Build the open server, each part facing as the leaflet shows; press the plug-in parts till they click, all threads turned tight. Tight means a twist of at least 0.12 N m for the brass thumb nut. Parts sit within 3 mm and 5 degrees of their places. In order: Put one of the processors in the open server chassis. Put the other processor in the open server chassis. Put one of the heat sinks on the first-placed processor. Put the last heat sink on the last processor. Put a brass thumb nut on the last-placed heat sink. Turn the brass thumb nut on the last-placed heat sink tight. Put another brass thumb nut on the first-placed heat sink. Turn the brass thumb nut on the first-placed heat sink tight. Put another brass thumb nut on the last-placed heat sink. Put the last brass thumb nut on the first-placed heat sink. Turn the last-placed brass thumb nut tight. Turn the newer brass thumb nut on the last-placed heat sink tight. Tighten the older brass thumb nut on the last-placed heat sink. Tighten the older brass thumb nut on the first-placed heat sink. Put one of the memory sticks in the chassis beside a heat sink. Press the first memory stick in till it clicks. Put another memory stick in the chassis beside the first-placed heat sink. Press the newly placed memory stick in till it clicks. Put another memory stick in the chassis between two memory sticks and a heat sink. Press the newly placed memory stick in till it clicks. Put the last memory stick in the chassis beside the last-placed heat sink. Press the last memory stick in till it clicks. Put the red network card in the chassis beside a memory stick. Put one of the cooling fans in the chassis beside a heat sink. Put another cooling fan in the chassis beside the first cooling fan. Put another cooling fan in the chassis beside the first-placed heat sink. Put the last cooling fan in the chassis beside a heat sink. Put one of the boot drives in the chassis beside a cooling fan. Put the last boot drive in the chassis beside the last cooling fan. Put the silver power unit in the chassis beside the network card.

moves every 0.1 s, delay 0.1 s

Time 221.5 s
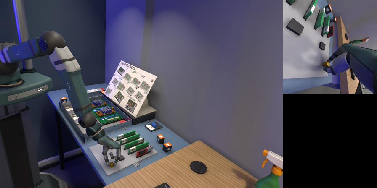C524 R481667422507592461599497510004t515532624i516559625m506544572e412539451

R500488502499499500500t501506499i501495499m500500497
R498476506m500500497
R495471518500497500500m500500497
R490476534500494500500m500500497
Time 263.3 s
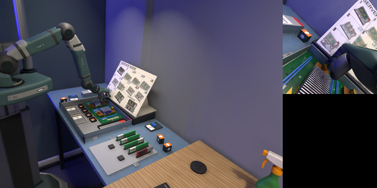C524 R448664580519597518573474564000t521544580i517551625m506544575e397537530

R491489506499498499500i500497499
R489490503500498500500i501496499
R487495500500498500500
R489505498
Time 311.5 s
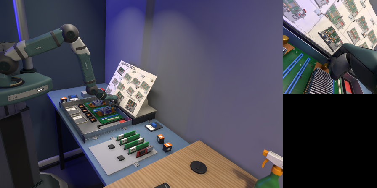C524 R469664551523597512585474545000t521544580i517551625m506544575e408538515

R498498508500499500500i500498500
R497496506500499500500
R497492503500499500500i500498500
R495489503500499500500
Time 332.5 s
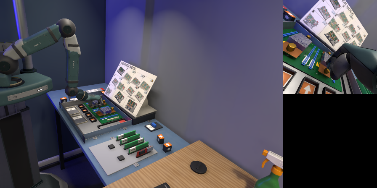C524 R441662539527595515583469546000t521544580i517550625m506544575e405533515

R503506492500502500500
R505503491500503500500
R505501491
R504500492500502500500
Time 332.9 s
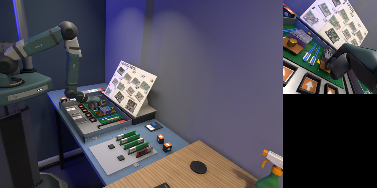C524 R442664538528595514584469544000t521544580i518548625m506544575e407534514

R504500492
R505500493i499500500
R506501493
R506500494
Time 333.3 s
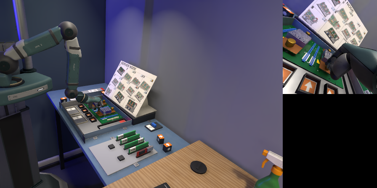C524 R443664538528595514585469543000t521544580i518547624m506544575e407534514

R506500494i498501500
R505500494
R503501496
R500499501
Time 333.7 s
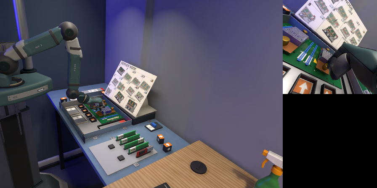C524 R446664536528595514585469542000t521544580i517550625m506544575e407534512

R499497504
R498492504500499500500
R497488504500498500500i499499500
R493489506500498500500
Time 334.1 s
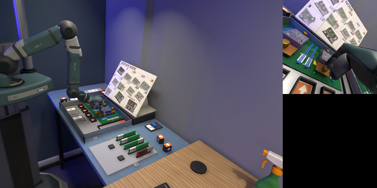C524 R445661538527595514584469544000t521544580i517547624m506544575e405532513

R491493506500498500500
R493498504500498500500i500501500
hold
R500500499500500500500
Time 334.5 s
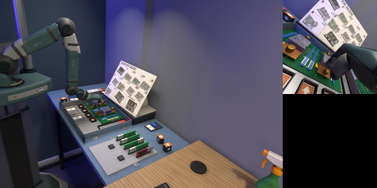C524 R442659540527595515583469546000t521544580i517548624m506544575e404530514

hold
hold
Ri500499500
hold
hold
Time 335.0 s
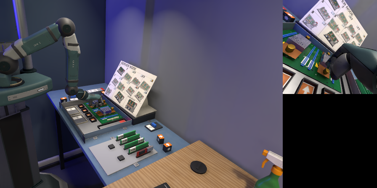C524 R442659539527595515583469546000t521544580i517548625m506544575e404530514

R497507500
R495514499
R498512496500501500500
R503506492500502500500
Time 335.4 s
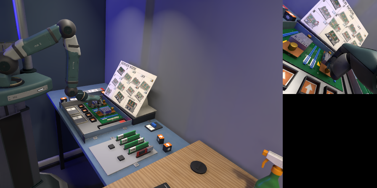C524 R441663539527595515584469545000t521544580i517547624m506544575e406534515

R505502491500502500500
R505501492500502500500
R504501492i499501500
R504500492i499502501
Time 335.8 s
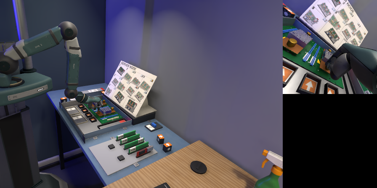C524 R442664538528595515584469544000t521544580i518546624m506544575e407534514

R505500492500501500500i499501500
R506501493
R506501493i499503501
R506500493i499503501
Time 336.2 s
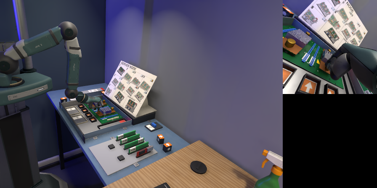C524 R443664538528595515585469543000t521544580i518543623m506544575e407535514

R506500494
R506500494i498506502
R506499495
R506498496i497508503
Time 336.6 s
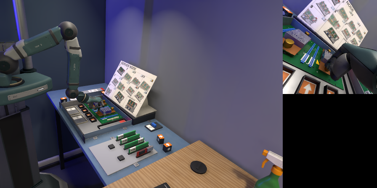C524 R444664538527595515585469543000t521543580i519541622m506544575e407534513

R504492497499499500500i497510503
R502487498i497511504
R496488501500498500500i497512504
R489494508500497499500i499503501
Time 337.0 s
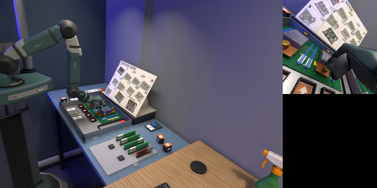C524 R445660537527595514585469543000t521544580i517550625m506544575e405531512

R488504509499497499500i500497499
R491512503500498500500
R497512495500501501500i501497499
R502506492500502500500
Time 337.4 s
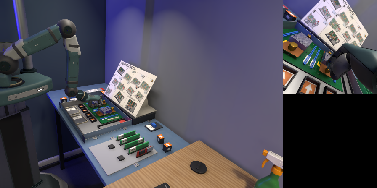C524 R441663539527595515583469546000t521544580i517549625m506544575e406534515

R504502491500502500500i500499500
R505501491500502500500i499501500
R505500492500502500500i499500500
R504500492i499500500
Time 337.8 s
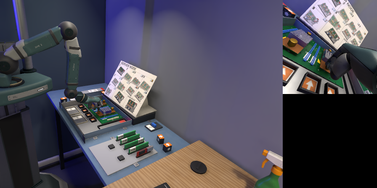C524 R442664538528595514584469544000t521544580i518548624m506544575e407534514

R505500492i499501500
R506501493i499500500
R507501493500501500500i499500500
R507500494i499500500
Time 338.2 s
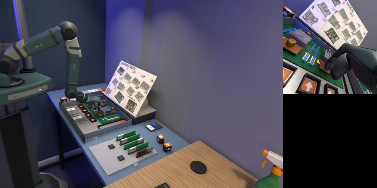C524 R443664538528595514584469543000t521544580i518544623m506544575e407535514

R507500494i498504501
R506500494
R505499494
R504497495499500500500i498509503
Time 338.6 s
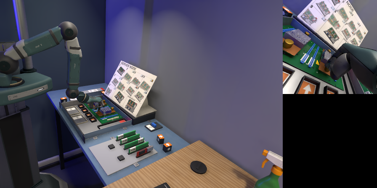C524 R444664538528595515585469543000t521544580i519540621m506544575e407535514

R503492496499499500500i497510504
R501487498i497510504
R493489504500498500500i498504501
R489495511500497500500i500499500
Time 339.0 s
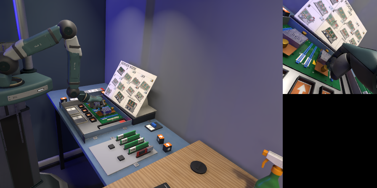C524 R445660537527595515585469543000t521544580i517550625m506544575e405531513

R490505508500497500500i500498499
R493512501i501497499
R498511495500500500500
R503506492500502500500
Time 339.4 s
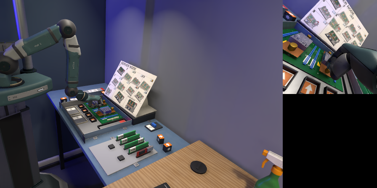C524 R441663539527595515583469546000t521544580i517548624m506544575e406534515

R505502491500503500500
R505500491i499503501
R504500492500502500500i499503501
R504500493i499502501
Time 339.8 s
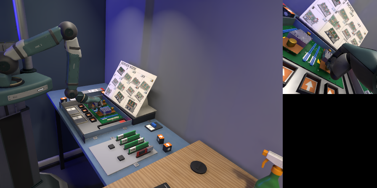C524 R442664538527595514585469544000t521544580i518548624m506544575e407534514

R505500493
R506500494i499500500
R506501494i499499499
R506500494
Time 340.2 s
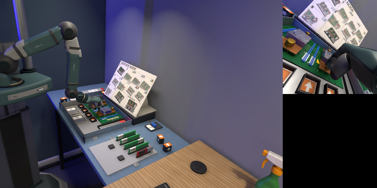C524 R443664538528595515585469543000t521544580i518546624m506544575e407534514

R505500494
R504500495i499499500
R501499501
R499497505499499500500
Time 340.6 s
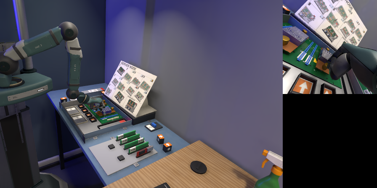C524 R445664536528595514585469542000t521544580i517550625m506544575e407534513

R499492505i500496498
R498488504500499500500
R493490505500498500500i500497499
R490494506500497500500i499501501
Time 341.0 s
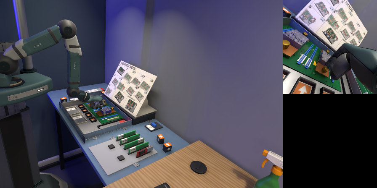C524 R445660538527595514584469544000t521544580i518546624m506544575e405531513

R493497504i500501501
R498499501
hold
Ri500501500
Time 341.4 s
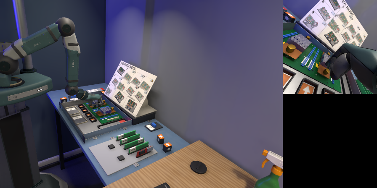C524 R442659540527595515583469546000t521544580i517547624m506544575e404530514

hold
hold
hold
R494492508500498500500
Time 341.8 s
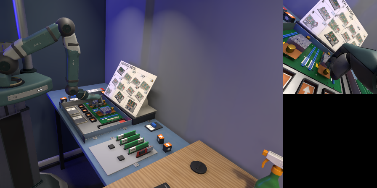C524 R442659540527595515583469546000t521544580i517548624m506544575e404530514

R487486517500495500500
R477490529500491500500
R470497538500488500500
R466500541500487500500
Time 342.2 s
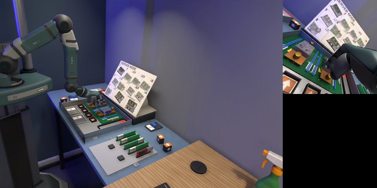C524 R434656551525595518577469556000t521544580i517548624m506544575e397526520

R465501540500487500500
R470507532501490500500
R478513523501493500500
R488510513
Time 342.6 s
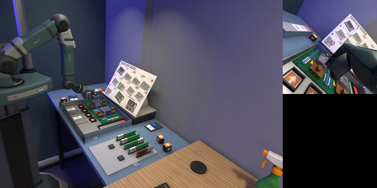C524 R423658564523595521569469566000t521544580i517548624m506544575e392529529

hold
R498500501500500500500
hold
R500500500
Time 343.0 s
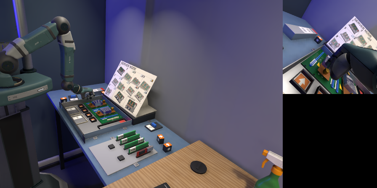C524 R421659566522595522567469567000t521544580i517548624m506544575e391530531

hold
R500499500500500500500
hold
R500500500
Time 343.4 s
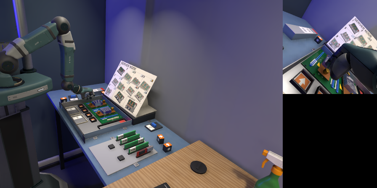C524 R421659566522595522567469567000t521544580i517548624m506544575e391530531

hold
R499501499
R498507499
R497513498
R501512496500501500500
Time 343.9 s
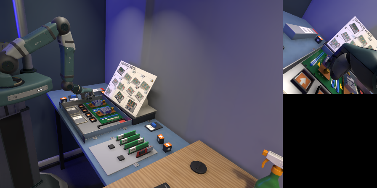C524 R420662566522595522567469567000t521544580i517548624m506544575e392533532

R505506494500502500500
R507502493500502500500
R506501493500502500500i499503501
R506501494
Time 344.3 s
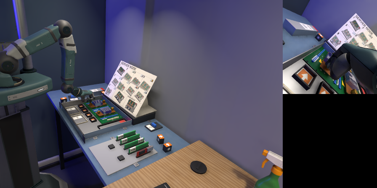C524 R422664565522595522568469566000t521544580i518548624m506544575e394535531

R505500494
R506500494500501500500
R506501495i499502501
R506501496
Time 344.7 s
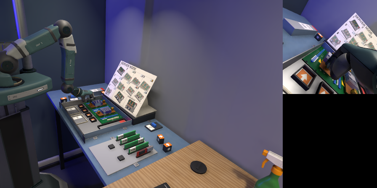C524 R424664564523595522569469565000t521544580i517554626m506544575e395535531

R503500499i500496499
R500499502i500494498
R500499503i501493498
R500499503500499500500
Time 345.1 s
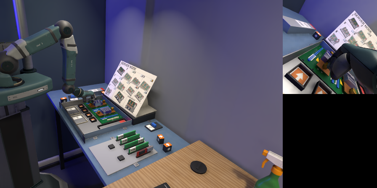C524 R425664564523595521570469565000t521544580i516552626m506544575e395535531

R500497503i501494498
R498492503i501493497
R497488503500499500500
R492489502500498500500i501494498
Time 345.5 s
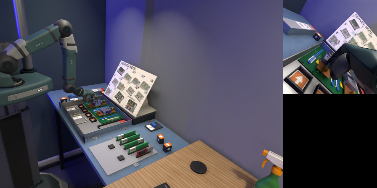C524 R424661566522595522569469566000t521544580i518545623m506544575e393532530

R489494502500498500500
R490505501500498500500i500502501
R494513498i499503501
R499512495500501500500
